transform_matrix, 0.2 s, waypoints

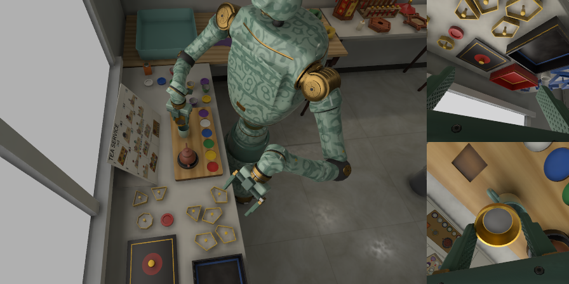R 380 -170 132, 0 0 -100, -54 84 0, 58. L 466 332 270, 64 0 -77, -1 100 0, 110. Base. Camera 728 472 1095, -35 -39 -85, -79 62 4
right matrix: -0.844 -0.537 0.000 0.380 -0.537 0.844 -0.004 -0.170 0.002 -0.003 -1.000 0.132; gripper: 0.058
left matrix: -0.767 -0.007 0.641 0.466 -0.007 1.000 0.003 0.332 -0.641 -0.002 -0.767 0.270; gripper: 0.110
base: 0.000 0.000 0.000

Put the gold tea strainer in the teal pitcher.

right matrix: -0.859 -0.512 0.003 0.380 -0.512 0.859 0.003 -0.149 -0.004 0.001 -1.000 0.128; gripper: 0.049
left matrix: -0.767 -0.007 0.641 0.466 -0.007 1.000 0.002 0.331 -0.641 -0.003 -0.767 0.270
